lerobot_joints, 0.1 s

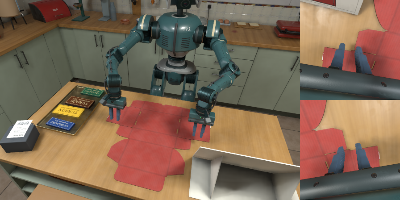R joints 71 22 -61 55 58 -87 27, 646 -211 72, 19 -1 -98, 0 -100 1, 25. L joints 70 22 -58 55 57 -88 26, 647 215 76, 19 -1 -98, 0 -100 1, 23. Torso joints 420. Base. Camera 1299 158 778, -75 -21 -63, -27 96 0
{"right_j1.pos": 71.5, "right_j2.pos": 21.8, "right_j3.pos": -61.5, "right_j4.pos": 54.7, "right_j5.pos": 58.0, "right_j6.pos": -87.3, "right_j7.pos": 27.0, "right_grip.pos": 23, "left_j1.pos": 70.5, "left_j2.pos": 22.3, "left_j3.pos": -58.3, "left_j4.pos": 55.1, "left_j5.pos": 57.1, "left_j6.pos": -87.8, "left_j7.pos": 25.7, "left_grip.pos": 21, "t1.pos": 420.1, "forward.pos": 0.0, "left.pos": 0.0, "turn_left.pos": 0.0}

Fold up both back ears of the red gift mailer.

{"right_j1.pos": 71.0, "right_j2.pos": 21.6, "right_j3.pos": -61.6, "right_j4.pos": 54.4, "right_j5.pos": 57.6, "right_j6.pos": -86.6, "right_j7.pos": 26.9, "right_grip.pos": 0, "left_j1.pos": 70.0, "left_j2.pos": 22.2, "left_j3.pos": -58.3, "left_j4.pos": 54.8, "left_j5.pos": 56.8, "left_j6.pos": -87.2, "left_j7.pos": 25.6, "left_grip.pos": 0, "t1.pos": 420.1, "forward.pos": 0.0, "left.pos": -0.1, "turn_left.pos": 0.0}
